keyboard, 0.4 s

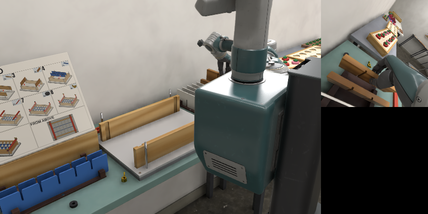R 299 571 1515, 0 100 1, 78 -1 63, 12, tips 13 33 126, 20 59 126, 3 60 125, -10 40 66, -22 39 60. Base. Camera 660, -1 43 90, 100 3 0

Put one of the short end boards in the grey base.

> a19 r60 s20 q8 x12 thumb -1 -7 2 index 1 8 4 middle 2 3 2
